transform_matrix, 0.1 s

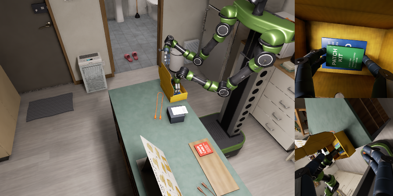R 493 -404 1011, 28 64 -72, -47 -56 -68, 96, tips 0 -57 146, 12 56 147, -12 56 147. L 514 -164 877, 15 1 -99, 1 -100 -1, 85, tips 0 53 146, 12 -49 147, -12 -49 146. Base. Camera 1143 1054 2064, -22 -69 -69, -95 31 -2
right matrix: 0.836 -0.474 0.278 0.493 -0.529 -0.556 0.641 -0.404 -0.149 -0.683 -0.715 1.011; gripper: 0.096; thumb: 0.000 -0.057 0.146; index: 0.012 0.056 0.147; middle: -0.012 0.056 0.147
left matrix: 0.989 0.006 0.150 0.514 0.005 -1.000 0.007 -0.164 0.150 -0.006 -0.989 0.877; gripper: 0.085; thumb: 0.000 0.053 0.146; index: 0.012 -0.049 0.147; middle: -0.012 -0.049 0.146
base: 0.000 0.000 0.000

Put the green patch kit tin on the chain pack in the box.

right matrix: 0.836 -0.474 0.278 0.493 -0.529 -0.557 0.640 -0.403 -0.149 -0.682 -0.716 1.011; thumb: 0.000 -0.057 0.145
left matrix: 0.988 0.006 0.153 0.514 0.006 -1.000 0.005 -0.163 0.153 -0.004 -0.988 0.874; gripper: 0.071; thumb: 0.000 0.044 0.146; index: 0.012 -0.039 0.147; middle: -0.012 -0.041 0.147
